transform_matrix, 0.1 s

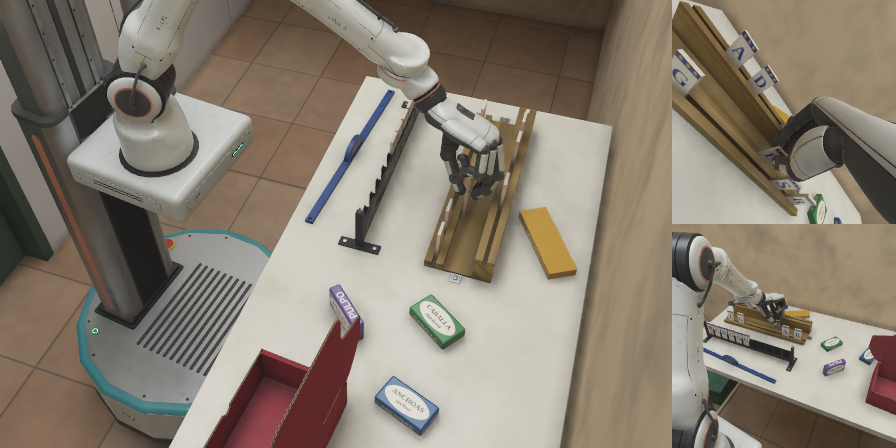R 702 168 74, 17 -31 -94, 97 22 10, 10, tips 22 50 176, 33 82 178, 9 81 178, -14 57 93, -30 55 84. Base. Camera 934 -836 1118, -31 58 -75, 89 45 -2
matrix: -0.180 0.969 0.168 0.702 0.924 0.225 -0.309 0.168 -0.337 0.100 -0.936 0.074; gripper: 0.010; thumb: 0.022 0.050 0.176; index: 0.033 0.082 0.178; middle: 0.009 0.081 0.178; ring: -0.014 0.057 0.093; little: -0.030 0.055 0.084
base: 0.000 0.000 0.000

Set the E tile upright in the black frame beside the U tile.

matrix: -0.179 0.969 0.168 0.702 0.924 0.225 -0.309 0.168 -0.337 0.100 -0.936 0.074; gripper: 0.003; thumb: 0.022 0.054 0.176; index: 0.033 0.077 0.178; middle: 0.009 0.076 0.178; ring: -0.014 0.057 0.094; little: -0.030 0.055 0.085
